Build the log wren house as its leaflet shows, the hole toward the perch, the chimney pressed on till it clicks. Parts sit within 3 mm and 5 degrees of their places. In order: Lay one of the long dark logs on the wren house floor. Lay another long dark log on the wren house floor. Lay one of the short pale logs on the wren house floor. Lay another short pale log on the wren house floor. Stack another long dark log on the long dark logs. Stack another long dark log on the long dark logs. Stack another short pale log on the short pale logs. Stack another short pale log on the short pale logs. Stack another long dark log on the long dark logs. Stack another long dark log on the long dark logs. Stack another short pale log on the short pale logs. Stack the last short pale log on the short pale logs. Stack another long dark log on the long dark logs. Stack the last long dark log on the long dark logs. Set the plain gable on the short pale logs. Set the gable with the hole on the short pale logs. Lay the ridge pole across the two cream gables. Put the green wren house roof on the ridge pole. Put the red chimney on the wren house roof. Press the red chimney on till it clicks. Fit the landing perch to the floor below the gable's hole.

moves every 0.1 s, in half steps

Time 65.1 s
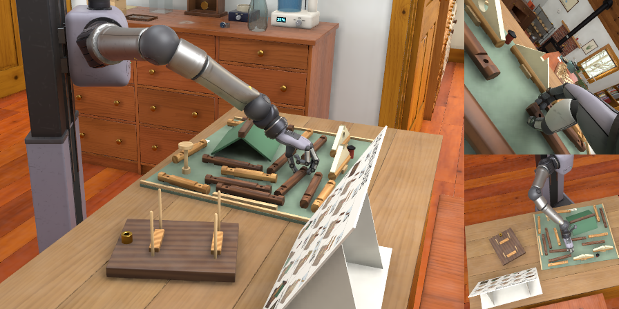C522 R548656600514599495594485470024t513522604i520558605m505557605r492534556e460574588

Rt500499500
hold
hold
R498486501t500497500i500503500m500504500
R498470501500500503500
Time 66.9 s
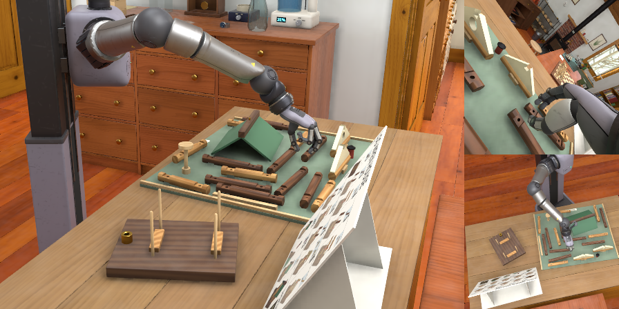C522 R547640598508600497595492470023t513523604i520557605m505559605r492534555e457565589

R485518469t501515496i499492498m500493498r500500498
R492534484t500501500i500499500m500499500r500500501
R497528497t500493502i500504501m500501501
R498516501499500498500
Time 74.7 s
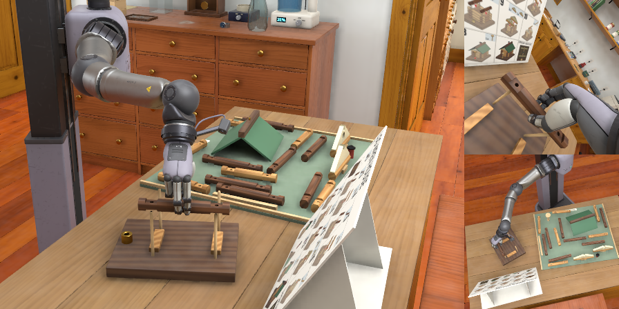C522 R480629495501600500498500400016t514525605i520554605m505553605r491536547e424589571

R498506504
R498506504
R500508503
R500508503
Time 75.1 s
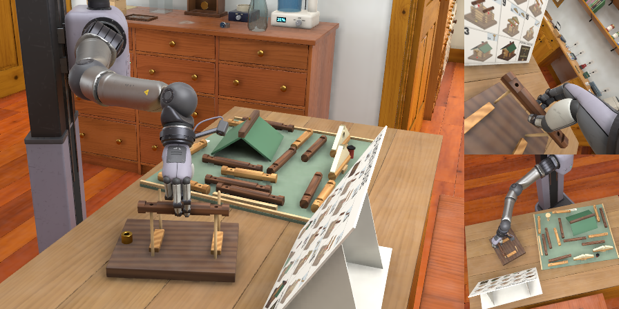C522 R480630495501600499499499400016t514525605i520554605m505553605r491536547e423591571

R500508503
R500506503
R498506504
hold
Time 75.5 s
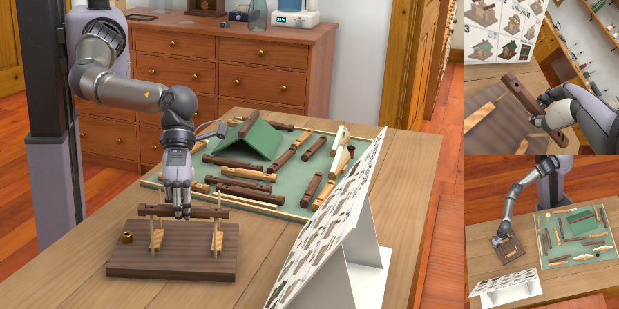C522 R480632496501600499499499400016t514525605i520554605m505553605r491536547e423591571

Rt500512497m500495498
hold
hold
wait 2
R500496503
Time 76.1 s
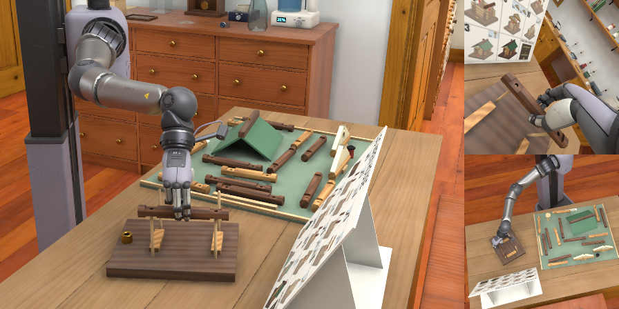C522 R480632496501600499499499400016t513525605i520554605m505553605r491536547e423591571

hold
hold
hold
R500512503
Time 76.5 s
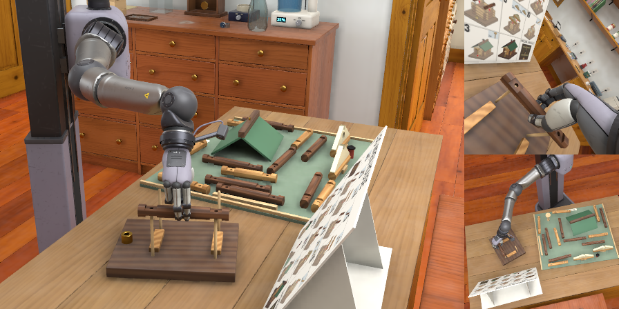C522 R480632496501600499499499400016t513525605i520554605m505553605r491536547e423591571

R500526503
R500536503
R498540504
R498542504
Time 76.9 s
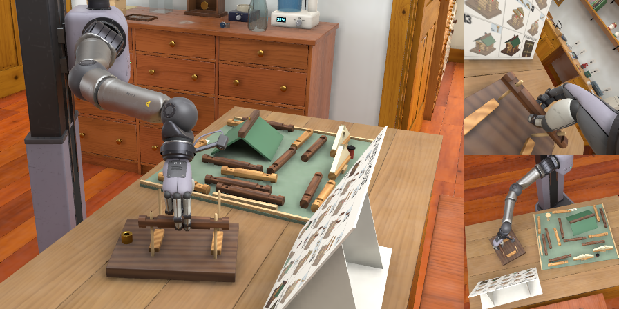C522 R480638496501600499499499400016t513526605i520554605m505553605r491536547e423591571

R498544504502500499500
R498542504
R498542504
R500542503
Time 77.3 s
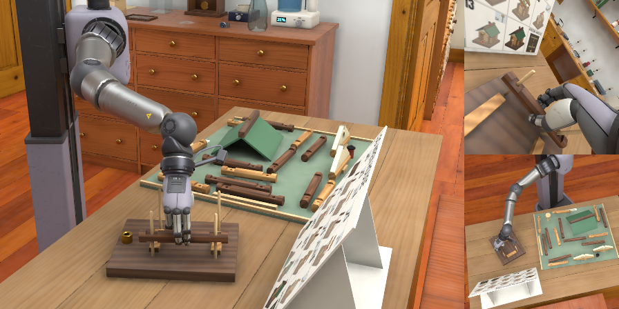C522 R480646496502600500499500400016t513526605i520554605m505554605r491536547e424591571

R500542503
R500536503
R498528504
R498518504
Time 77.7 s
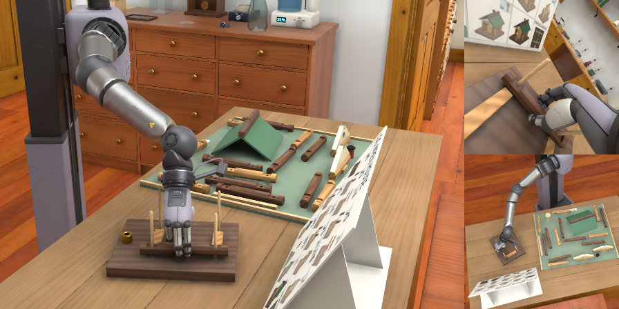C522 R480652496502600500499500400016t513526605i520554605m505554605r491536547e427588571

hold
Rt499512496
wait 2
Rt500506499i500497499m500497499
Rt501500500i500499500m500499500
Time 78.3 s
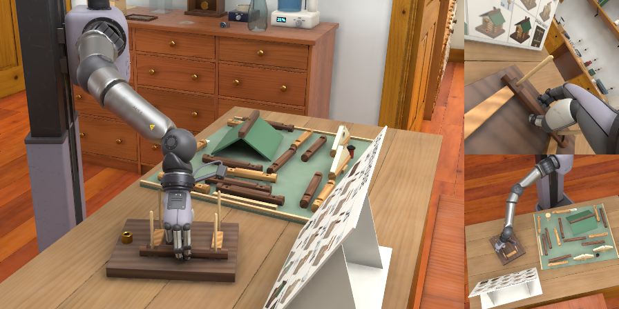C522 R480653496502600500499500400018t513525605i520555606m506554605r491536547e428588571

Rt500499500i500501500m500501500
Rt500497500i500503500m500503500
Rt500496500i500504500m500504500
Rt500495500i500504500m500505500r500499502
Ri500502500m500502500r500499504
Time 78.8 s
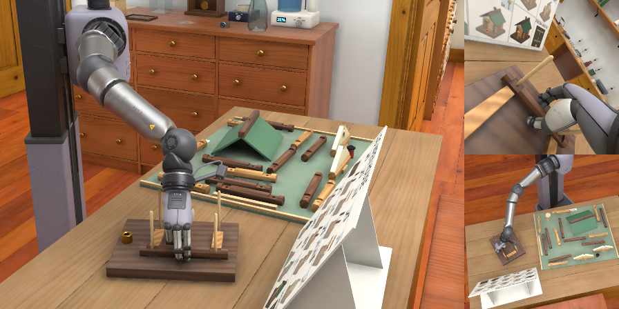C522 R480653496502600500499500400027t513520605i520559606m506559605r492535548e428588571

Rt499499500r500499504
Rr500499505
Rr500499505
R500488503
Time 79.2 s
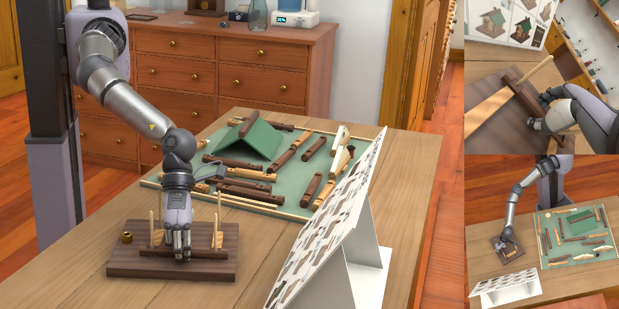C522 R480653496502600500499500400027t512520605i520559606m506559605r492534554e428588571

R500472503
R500444503r500500501
R498412504
R499390511500494500500
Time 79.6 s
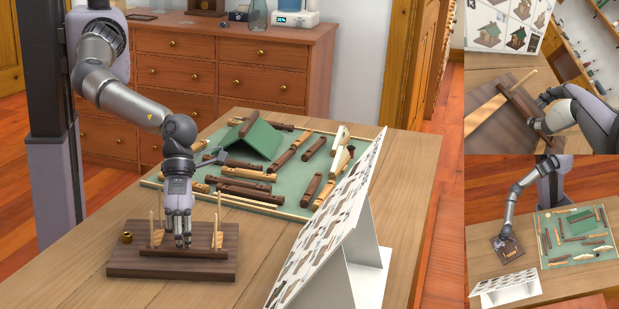C522 R481643496502600500499500400027t512520605i520559606m506559605r492534555e424590571

R502378524500484500500
R508396553500466500500
R514428587500444500500
R520462616498428501500
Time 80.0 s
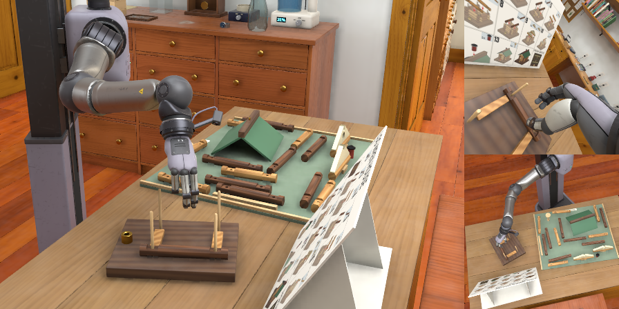C522 R482628505502600501521501402027t512520605i520559606m506559605r492534555e417598571

R523482632498418501500
R523492639498414501500
R526498642498412501500
R529500642500412500500
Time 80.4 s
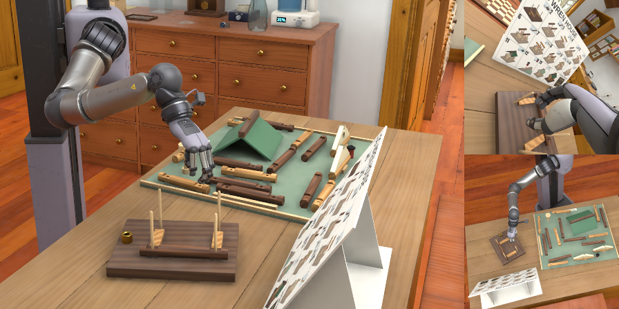C522 R486626528501600500564499424027t512520605i520559606m506559605r492534555e407609574

R530502644500412500500
R530502644501412502500e482522512
R530502644501412502500e492518509
R530502644501412502500e501510504
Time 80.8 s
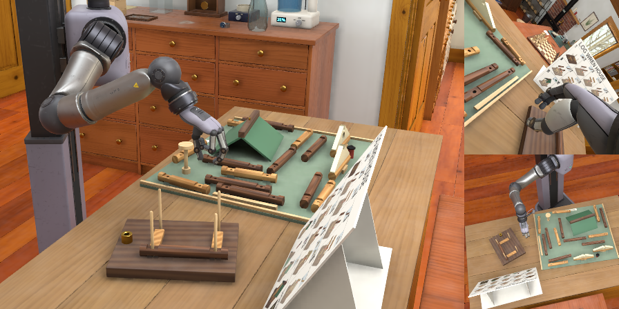C522 R491626551501600500593499464027t512520605i520559606m506559605r492534555e403613576

R530502644501412502500e506504501
R530502644503412500500e512496495
R531502645503412500500e522490492
R530502644503412500500
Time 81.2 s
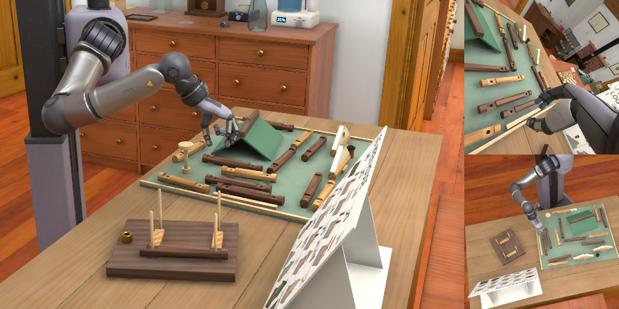C522 R495626574500600500599500514027t512520605i520559606m506559605r492534555e405613576

R530500644501412502500
R529504645501412502500
R529510645501412502500
R527528636503412500500
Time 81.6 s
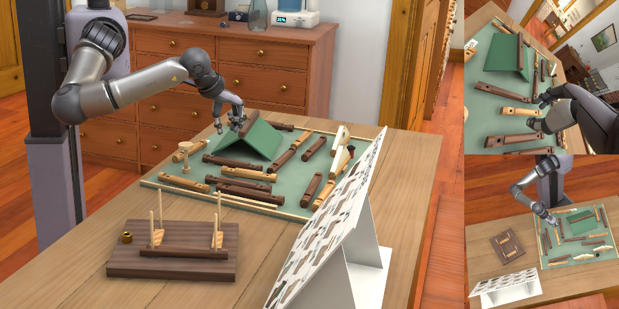C522 R500627597500600499580501560027t512520605i520559606m506559605r492534555e412606573

R524552620503414500500
R517574593503424500500
R509586558501438502500
R503582529501458502500
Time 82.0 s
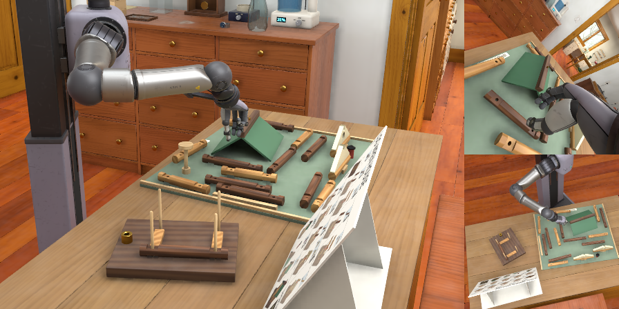C522 R503639612500600499547501588027t512520605i520559606m506559605r492534555e422594571

R500566510
R500542503
R498522501
hold
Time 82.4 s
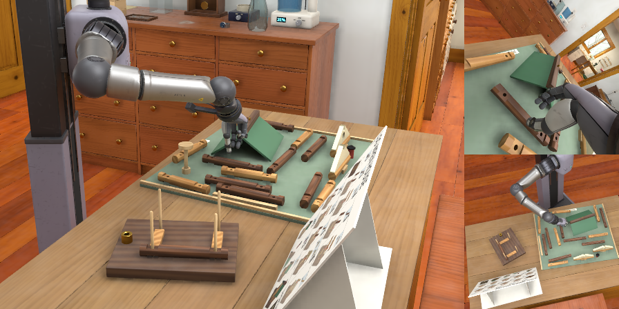C522 R503646612500600500542500591027t512520605i520559606m506559605r492534555e425589571

R498502501500500500500
hold
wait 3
R500512503
R503528503
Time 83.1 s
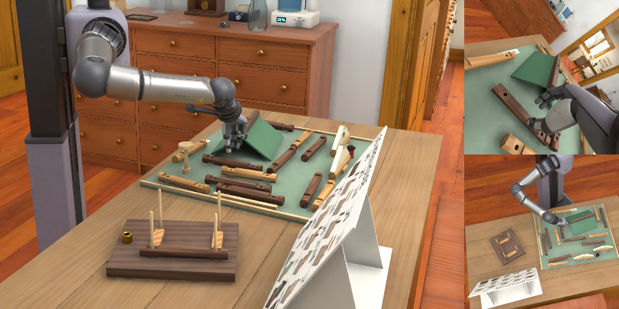C522 R503646612500600500542500591027t512520605i520559606m506559605r492534555e425589571

R503542503
R501550502
R500546503
R500538500
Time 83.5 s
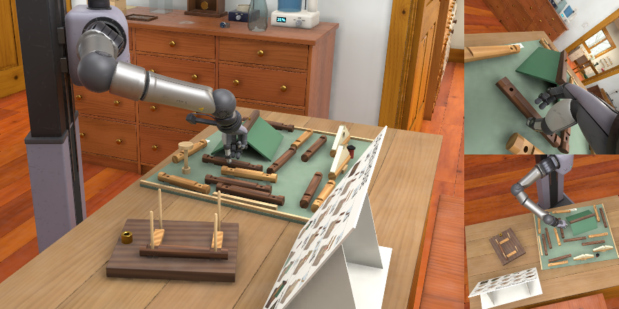C522 R503654612500600500542500591027t512520605i520559606m506559605r492534555e429586572

R498524501
R498512501500502500500
hold
hold
